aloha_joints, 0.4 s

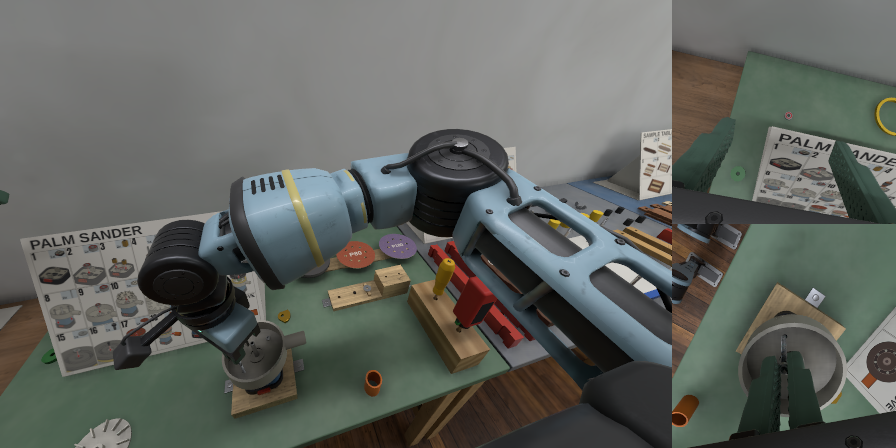R joints 123 -1 -102 94 102 -77 136, 393 84 169, 0 0 -100, 70 71 0, 8. L joints 137 55 -102 70 -88 71 15, 653 464 369, 56 0 -83, 0 -100 0, 78. Torso joints 455. Base. Head -16 36. Camera 168 -24 565, 77 -22 -59, -28 -96 0
[2.385, 0.965, -1.774, 1.222, -1.540, 1.242, 0.260, 0.71, 2.148, -0.013, -1.777, 1.635, 1.777, -1.352, 2.381, 0.07, 0.455, 0.000, 0.000, 0.000, -0.280, 0.637]

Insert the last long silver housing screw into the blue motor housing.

[2.383, 0.965, -1.775, 1.221, -1.540, 1.241, 0.259, 0.71, 2.146, -0.016, -1.789, 1.635, 1.776, -1.340, 2.381, 0.00, 0.455, 0.000, 0.000, 0.000, -0.279, 0.637]
